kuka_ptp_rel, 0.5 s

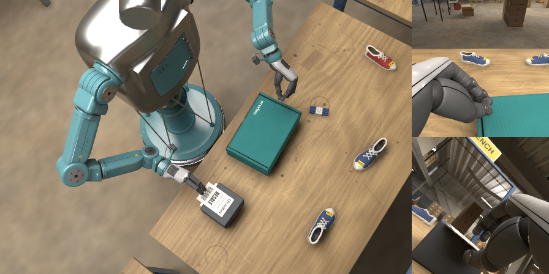R joints 16 64 -64 118 -72 -64 121, 454 -289 883, 82 0 -57, 57 0 82, 26, tips 15 26 124, 21 67 125, 4 67 125. L joints 37 44 -39 124 28 -67 89, 515 142 964, 22 -61 -77, -94 -34 0, 0, tips 15 -42 124, 21 -52 126, 5 -50 125. Torso joints 308. Base. Camera 799 -419 2398, -28 19 -94, 80 59 -12

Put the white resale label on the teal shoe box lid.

R: PTP_REL {A1 1.45, A2 -1.40, A3 0.76, A4 -2.09, A5 0.95, A6 1.93, A7 -0.11}
R: GRIP(26.6)
L: SET_index({index_x 0.7, index_y -1.0, index_z 0.0})
